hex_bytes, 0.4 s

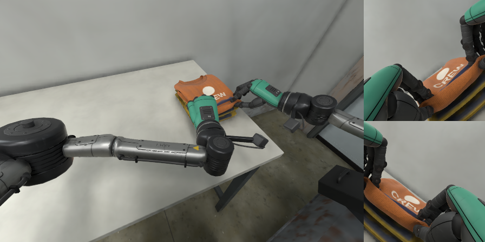R 193 349 413, -49 76 42, -52 -64 57, 2, tips 19 35 124, 23 52 126, 4 51 126, -12 47 122, -28 49 109. L 76 349 358, -2 76 65, 9 65 -76, 3, tips 14 -34 124, 25 -51 126, 5 -52 127, -13 -48 122, -28 -49 109. Base. Head -4 36. Camera 422, 1 74 67, 100 -1 0

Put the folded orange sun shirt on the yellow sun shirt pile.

800800800800800800A0C7E765E85B8089B28437FA9428227FE9168017F99037F6800800800800800800A417EB99885280865E8347F668D81B7FE6E980280D6F9800800800800800800
